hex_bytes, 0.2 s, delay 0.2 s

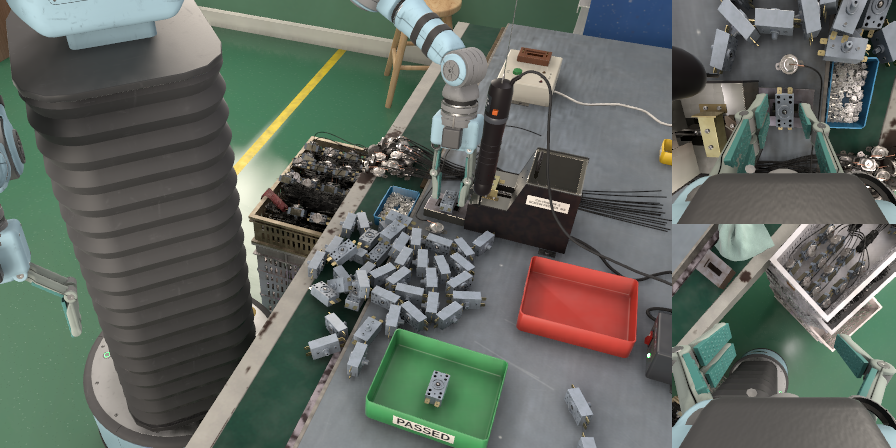R -379 625 510, 13 95 -30, -92 0 -39, 120. L 211 763 986, -2 97 -22, -92 7 38, 39. Camera 814, 0 65 76, 100 0 0

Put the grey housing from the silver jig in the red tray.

800800800800800800000800800800800800800ABC
